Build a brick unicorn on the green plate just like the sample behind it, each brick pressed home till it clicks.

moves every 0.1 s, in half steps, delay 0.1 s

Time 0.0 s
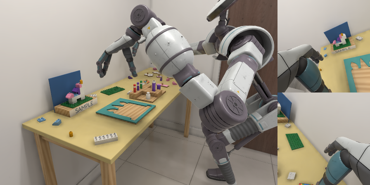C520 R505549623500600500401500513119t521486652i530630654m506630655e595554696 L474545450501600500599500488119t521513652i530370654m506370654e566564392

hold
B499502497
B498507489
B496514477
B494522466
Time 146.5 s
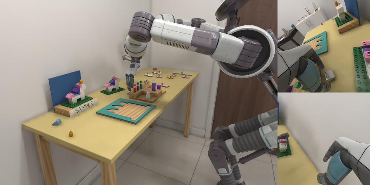C520 R481546637500600500400500508026t522526653i522590655m509554593e619497663 L482597562500600500519500598029t522476653i522408654m509445592e501497488

L489538493500502500500t501489498i501510499m500500498
L491540495t500499500i500501500m500500501
L496528499t500495500i500504500m500501500
L500514500t499504501i499497501m500500501
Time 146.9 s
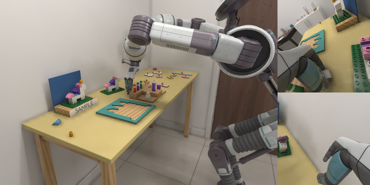C520 R481546637500600500400500508026t522526653i522590655m509554593e619497663 L480604560501600500520500598020t522470653i523413654m509446592e500501488

hold
hold
Li500498500
Lt500497500i500501500
L500502500t500494500i501505500
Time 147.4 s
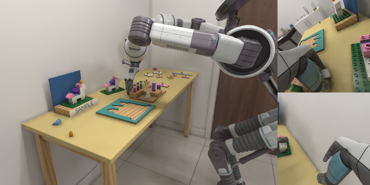C520 R481545637500600500400500508026t522526653i522590655m509554593e619497663 L480605561500600500520500598023t521472653i522412655m509446593e500502488

hold
Lt500495500i501505500
Lt500496500i500505500
Lt500496500i500505500
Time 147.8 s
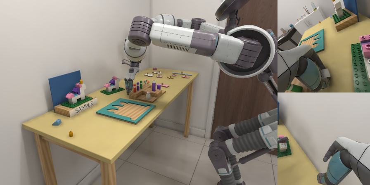C520 R481545637500600500400500508026t522526653i522590655m509554593e619497663 L480605560500600500520500598015t522466653i523416655m509446593e500502488

Lt500498499i500504499
Lt500492498i501509498m500500497
Lt501487496i502514496m500501496
Lm500500496
L500498500t501486496i502515496m500500496
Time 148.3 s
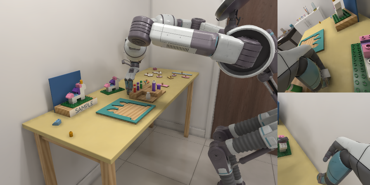C520 R481545637500600500400500508026t522526653i522590655m509554593e619497663 L480605560500600500520500598012t521465653i523418655m509446590e500502488

L500476500m500500496
L498448502500504500500m500500496e505468491
L491424509500522500500t502486497m500500496e510448487
L486418518500542500500e514438488
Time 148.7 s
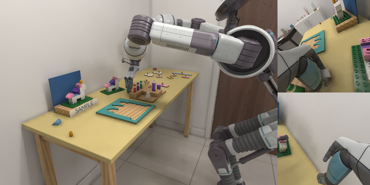C520 R481546637500600500400500508026t522526653i522590655m509554593e619498663 L480600561500600500521500598012t521464653i523418655m509446585e500499487

L479416523500556500500m500500496
L477424525500562500500
L474430527500566500500
L474438527500566500500m500499498e510456467
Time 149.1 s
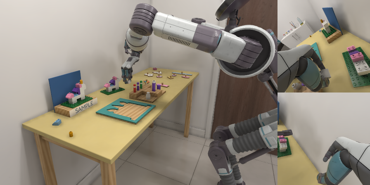C520 R482545637500600500400500508026t522526653i522590655m509554593e619497663 L476584565501600500553500585012t521464653i523418655m509446580e503488484

L475452525500566502500e505470460
L477462525502566502500e493502449
L477478525502566500500e487518444
L473490525502564500500e491514448
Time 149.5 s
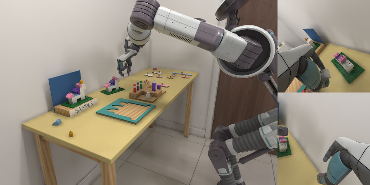C520 R482545637500600500400500508026t522526653i522590655m509554593e619497663 L471574570500600499585501552013t521464653i523418655m509445578e504483476

L472498527502564500500e494510455
L474500527502566500500e494510451
L476502527502566498500e492518451
L475504525502566498500e492522453
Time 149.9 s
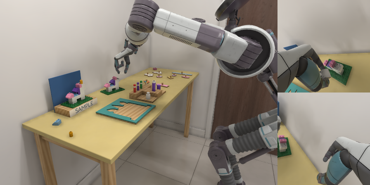C520 R481546637500600500400500508026t522526653i522590655m509554593e619497663 L465572575500600499600500510013t521464653i523418655m509445578e502485467

L474508527504566499500e492526455
L475508525504566501500e493524461
L474508527502566498500e492530469
L475510525502564498500e491534475
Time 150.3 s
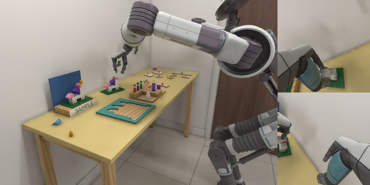C520 R481545637500600500400500508026t522526653i522590655m509554593e619497663 L460573580500600499593500464013t521464653i523418655m509445578e501489460

L477524521504554499500e490538483
L482534516504542499500e491534491
L491544509502524498500
L496542503
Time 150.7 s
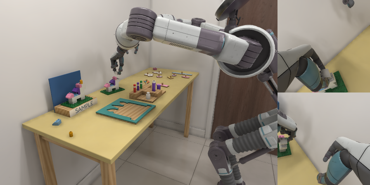C520 R481545637500600500400500508026t522526653i522590655m509554593e619497663 L456576585500600499573500432013t521464653i523418655m509445578e499495457

L500528500
L500510500
hold
hold
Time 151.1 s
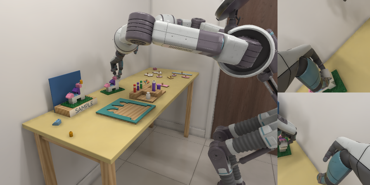C520 R481546637500600500400500508026t522526653i522590655m509554593e619497663 L455582585500600500570500429013t521464653i523418655m509445578e498499457

hold
L500504498
L499506496500498500500
L499508496
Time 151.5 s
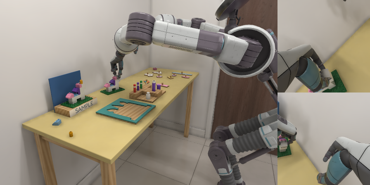C520 R481546637500600500400500508026t522526653i522590655m509554593e619497663 L455582585500600500571500429013t521464653i523418655m509445578e498499457

L498506498
L498506500
L498504500
hold
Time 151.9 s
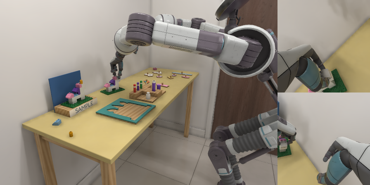C520 R481545637500600500400500508026t522526653i522590655m509554593e619497663 L455583585500600500571500430013t521464653i523418655m509445578e498500457

L500502500
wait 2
L500506500t503479494i504522494m500500501
L500512500t504472491i505528491
L500516500t504471490i505528490
L500520500i504528490
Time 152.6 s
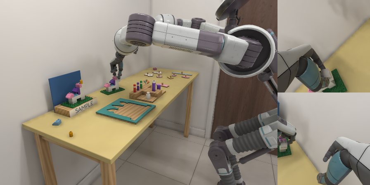C520 R481545637500600500400500508026t522526653i522590655m509554593e619497663 L455584584500600500571500430012t521464653i524419655m509445579e498500457

L500524500m500500499
L500524500
hold
hold
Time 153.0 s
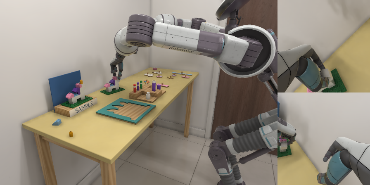C520 R482545637500600500400499508026t522526653i522590655m509554593e619497663 L455585585499600501571501430012t521464653i523419655m509445578e498501457

hold
L498514500t501485496i502515496e502494502
L498506500t500499500i500500501
L500504500t500501500i500499500
L500502500
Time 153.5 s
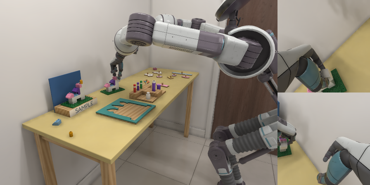C520 R482546637500600500400500508026t522526653i522590655m509554593e619498663 L455585585500600500571500430014t521465653i523417655m509445578e498500457

L498500500i500500499
L498492500t500501500i500499500
L500470498t500505500i499496500m500500501
L499446492500496500500t500509500i499493500m500501507
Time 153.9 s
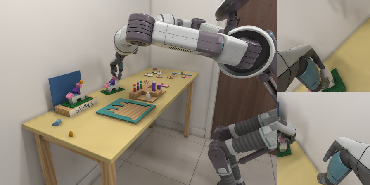C520 R481545637500600500400500508026t522526653i522590655m509554593e619498663 L455584584500600500571500430016t521467653i523415655m509445578e498500457

L491444457500484500500t500507500m500502509e509472461
L482458417500470500500t501503500i500498500m500501509e512474437
L474474390500462500500m500500507e516474421
L474482386500460500500m500499505e518482420
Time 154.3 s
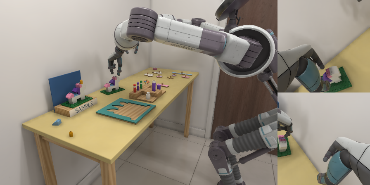C520 R481545637500600500400500508026t522526653i522590655m509554593e619497663 L453574574500600500580500440025t521474653i522410655m509446588e500495450

L474486386500458500500e516498421
L476490386498458500500e513526417
L474492386498458500500e514528421
L475498384498458500500e517518432
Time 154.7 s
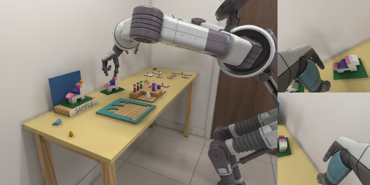C520 R481545637500600500400500508026t522526653i522590655m509554593e619497663 L448571551500600500594500465026t522474653i522410655m509446592e504495433

L473500384498458500500e520508436
L475500384498458500500e522506438
L474502386498458500500m499500501e520522440
L474500386498458500500e520534438
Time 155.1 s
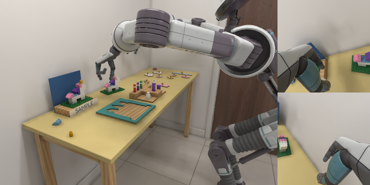C520 R481545637500600500400500508026t522526653i522590655m509554593e619497663 L443571527500600500600500494026t522474653i522410655m509446592e508498419

L473502384498456500500e522532440
L473502384498456500500e523522447
L475500384498458500500e524514451
L475500384498458500500e524508457
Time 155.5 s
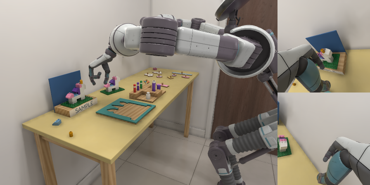C520 R481546637500600500400500508026t522526653i522590655m509554593e619498663 L438571504500600501597500523026t522474653i522410655m508446593e512504406

L475500384498458500500e523512459
L472500386498458500500e523512461
L472502386498458500500e523512463
L473502384500456500500e523512465
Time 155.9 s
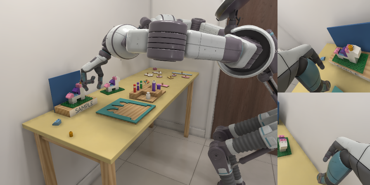C520 R481546637500600500400500508026t522526653i522590655m509554593e619498663 L434571481500600500587500550026t522474653i522410655m508446593e518507397

L475508384498456500500e520516468
L474516386498458500500e517514474
L474530390498460500500e515514478
L476542392498462500500e510518483
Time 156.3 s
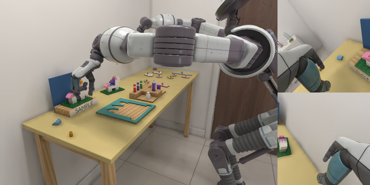C520 R481545637500600500400500508026t522526653i522590655m509554593e619497663 L429573458500600500568500573026t522474653i522410655m508446593e522509390

L477554398498462500500e508520487
L478562404498464500500e505520491
L479566411500468500500e503522492
L482568419500472500500e501520496
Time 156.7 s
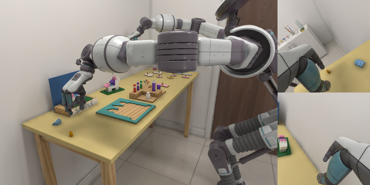C520 R481546637500600500400500508026t522526653i522590655m509554593e619497663 L425584438500600500547500588026t522474653i522410655m508446593e524513387

L487562446500480500500
L493552473498490502500
L499530494
hold
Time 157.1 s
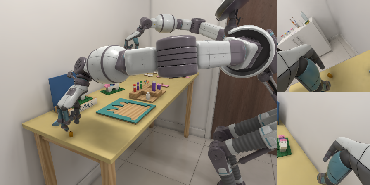C520 R481545637500600500400500508026t522526653i522590655m509554593e619497663 L423596428500600500536500593026t522474653i522410655m508446593e524517387

L500500502500500500500
hold
L500500500
L496510498t500497500i500504500
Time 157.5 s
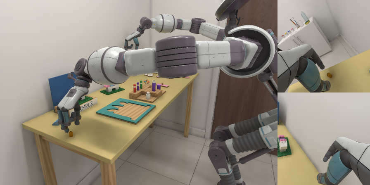C520 R481545637500600500400500508026t522526653i522590655m509554593e619497663 L423596428500600500536500593026t522474653i522410655m508446593e524517387

L491526495t500496500i500505500
L489538495t500496500i501505500
L491540495t500496500i501506500
L494528497
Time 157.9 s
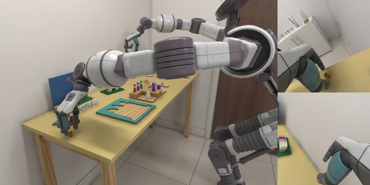C520 R481546637500600500400500508026t522526653i522590655m509554593e619497663 L421602427500600500536500593019t522470653i523415655m508446593e523518388

Lt500497500i500503500
L500502500t500497500
Lt500497499i500505499m500500499
Lt499500500i499500500m501500500
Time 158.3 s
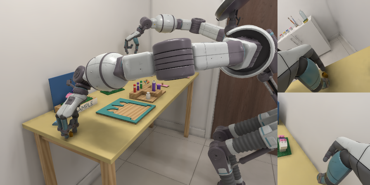C520 R481545637500600500400500508026t522526653i522590655m509554593e619497663 L421604426500600500536500593014t522466653i523419655m508446593e522519389

Lt500498500i500501500
Lt499497501i500503501
Li501505500
Lt500496500i501506500m499500500
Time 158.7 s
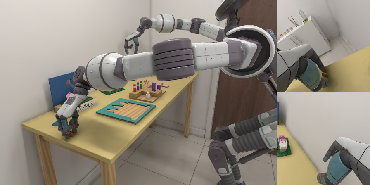C520 R481546637500600500400500508026t522526653i522590655m509554593e619497663 L421604426500600500536500593009t521464653i523422655m509446593e522519389

Lt500494500i501506500
Li500505500
Lt500499500i500502500
Lt501496498i501505498m500500499
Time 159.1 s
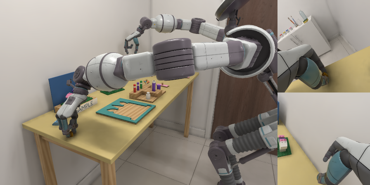C520 R481545637500600500400500508026t522526653i522590655m509554593e619497663 L421604427500600500536500593003t521460654i524427656m508446593e522519389

L500500500t501493497i502509497m501500496
Lt501490497i502510497
L500494500i501509497m500500496
L500472502m500500496e502486496
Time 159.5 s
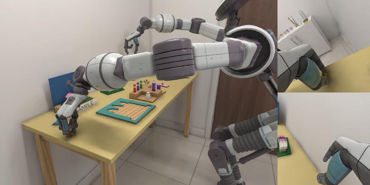C520 R481546637500600500400500508026t522526653i522590655m509554593e619497663 L421604426500600500536500593002t521460653i525429655m509446589e522519389

L501448506500504500500m500500496
L510432536500518500500m500500496
L518432565500534500500
L523436590500546500500m500500496
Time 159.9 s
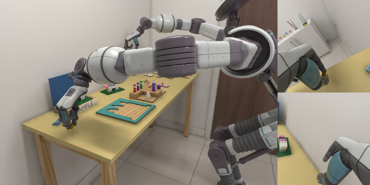C520 R481545637500600500400500508026t522526653i522590655m509554593e619498663 L422594431500600500544500590002t521460653i524429655m509445584e524517387

L524442596500550500500e507482495
L523444600500552500500m500500497e504478499
L523444602500552500500m500499497
L525446600500552498500
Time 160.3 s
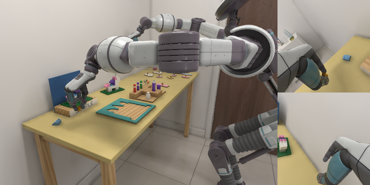C520 R481545637500600500400500508026t522526653i522590655m509554593e619497663 L426582450499600499572501570002t521460653i524429655m509445580e525513386

L523446600502552498500e498500502
L525450602502554498500
L525456604502554500500
L526466608502556500500
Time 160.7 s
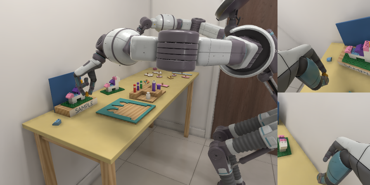C520 R481545637500600500400500508026t522526653i522590655m509554593e619497663 L431572471500600499592500539002t521460653i524429655m509444578e524512387

L526474610502558500500e488486519
L528486614502560498500e483484526
L526492614502560498500e480486530
L526500614502560498500e475492537
